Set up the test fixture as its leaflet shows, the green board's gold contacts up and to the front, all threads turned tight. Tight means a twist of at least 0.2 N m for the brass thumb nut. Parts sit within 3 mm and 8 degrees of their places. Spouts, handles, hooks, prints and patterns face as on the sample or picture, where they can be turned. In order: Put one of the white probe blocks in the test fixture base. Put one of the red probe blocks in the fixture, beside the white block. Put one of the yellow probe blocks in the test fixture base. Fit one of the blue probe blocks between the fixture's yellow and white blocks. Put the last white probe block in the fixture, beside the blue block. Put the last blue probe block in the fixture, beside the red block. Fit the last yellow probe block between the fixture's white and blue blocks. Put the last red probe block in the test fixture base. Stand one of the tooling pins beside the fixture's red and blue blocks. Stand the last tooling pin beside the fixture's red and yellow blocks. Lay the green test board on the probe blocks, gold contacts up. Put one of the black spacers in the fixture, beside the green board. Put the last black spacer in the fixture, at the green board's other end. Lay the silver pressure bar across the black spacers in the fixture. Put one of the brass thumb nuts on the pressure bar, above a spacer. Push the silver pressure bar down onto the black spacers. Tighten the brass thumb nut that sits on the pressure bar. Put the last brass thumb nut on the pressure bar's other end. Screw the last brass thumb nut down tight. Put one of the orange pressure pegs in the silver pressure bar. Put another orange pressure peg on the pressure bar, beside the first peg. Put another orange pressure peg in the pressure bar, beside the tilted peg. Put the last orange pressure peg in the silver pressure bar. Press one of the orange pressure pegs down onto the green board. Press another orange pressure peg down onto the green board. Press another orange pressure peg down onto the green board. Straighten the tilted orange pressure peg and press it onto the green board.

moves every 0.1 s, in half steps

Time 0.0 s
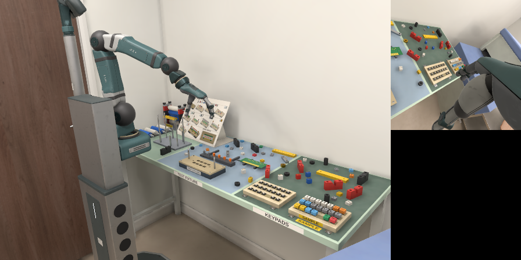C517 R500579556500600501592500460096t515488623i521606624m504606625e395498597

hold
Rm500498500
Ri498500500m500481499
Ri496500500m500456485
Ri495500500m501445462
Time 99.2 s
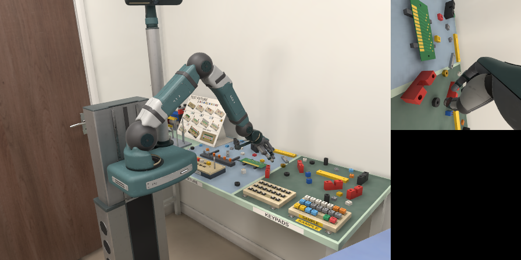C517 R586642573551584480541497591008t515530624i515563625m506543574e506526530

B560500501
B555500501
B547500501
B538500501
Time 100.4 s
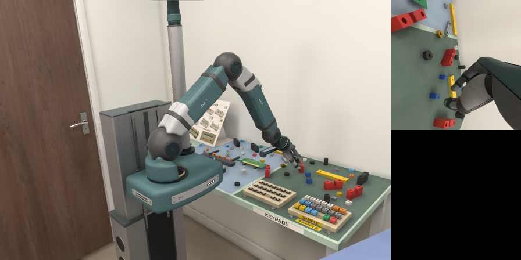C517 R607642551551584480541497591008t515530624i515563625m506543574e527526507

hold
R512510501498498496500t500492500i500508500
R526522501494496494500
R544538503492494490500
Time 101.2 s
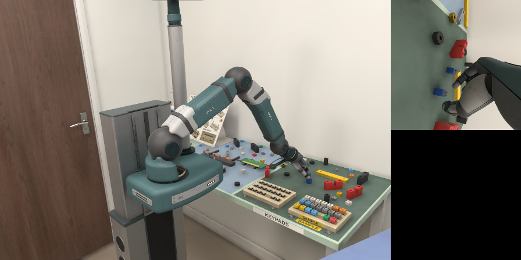C517 R619655551559577477535500594020t515522624i515571625m506543574e536539511

R500528500
R500516500501500498500
hold
R498500499
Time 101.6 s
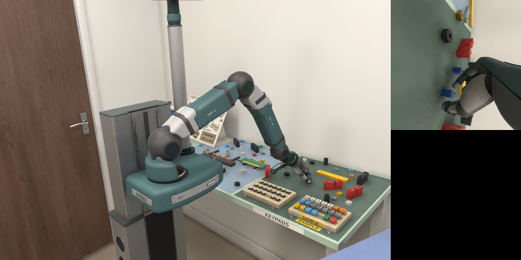C517 R619659551560577478535500594020t515522624i515571625m506543574e538543511

hold
hold
hold
R501500503t500506500i500495500
hold
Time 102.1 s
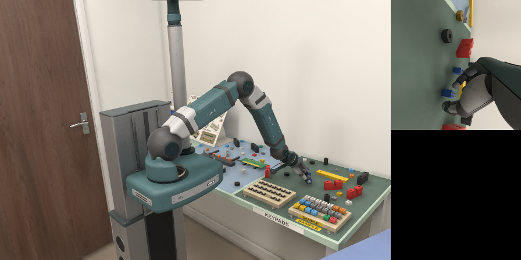C517 R619659551560577478535500594020t515522624i515571625m506543574e538543511

Ri500494500
Rt500504500i500494500
Rt500504500i500494500
Rt500504500i500494500
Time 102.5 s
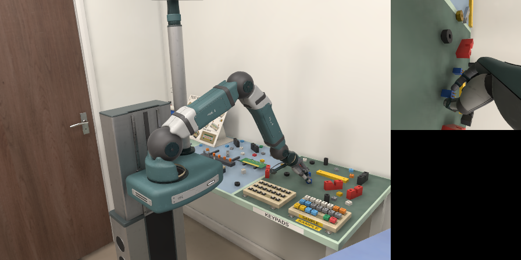C517 R619659552560577478535500594008t515530624i515563626m506543574e538543512

R500500500t500504500i501494500
Rt500504500i501494500
Rt500502499i501497499
Rt500506498i501493497m500500498
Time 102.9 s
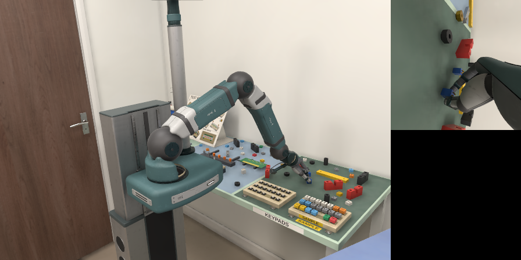C517 R619659552560577478535500594004t515532625i516559626m506543574e538543512

Rt501510497i502490496m500500497
Rt501510497m500500497
Rt501510497i501490497m500500497
Rm500500497
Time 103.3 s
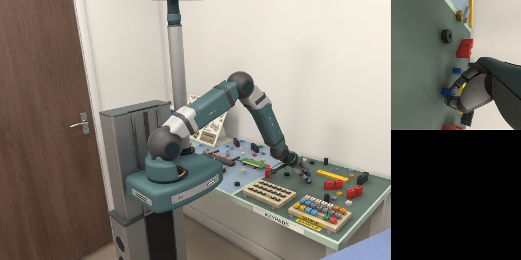C517 R619659552560577478535500594002t516533624i517558625m506544571e538543512

Rm500500497
Rm500500497
hold
R500502500m500500497
R500502500501502503500
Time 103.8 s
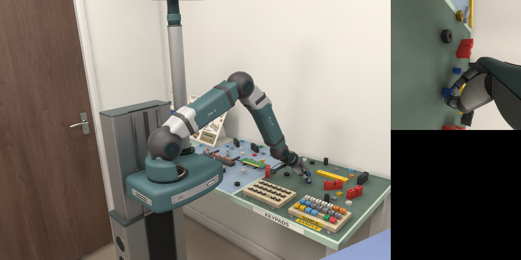C517 R619659552560577478535500594002t516534624i516558626m507544567e538543512

R500500500506510513500m500500497
R503500499509518526500
R504498501513524528500
R504500501516526527500m500501498
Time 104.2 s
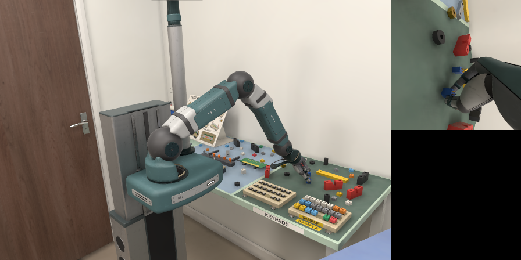C517 R619659552545586477546500589002t515534624i516558626m507544564e538542511

R504500501516528527500
R503500499515528524500
R503500499516528520500
R503502499516530520500
